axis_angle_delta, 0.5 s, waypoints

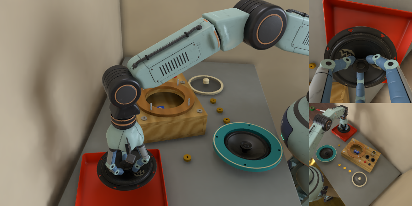R 543 409 94, 0 0 -100, 100 0 0, 29, tips 0 -22 146, 19 11 146, -20 11 146. Base. Camera 318 918 688, 23 -78 -58, -96 -28 1

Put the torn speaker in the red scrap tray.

position: 0.0 -0.1 -3.1; rotation: 0.36 -0.93 -0.01 0.1; gripper: 1.4; thumb: 0.0 2.7 -1.5; index: -3.5 -2.0 -2.6; middle: 3.4 -1.9 -2.4
base: 0.0 0.0 0.0
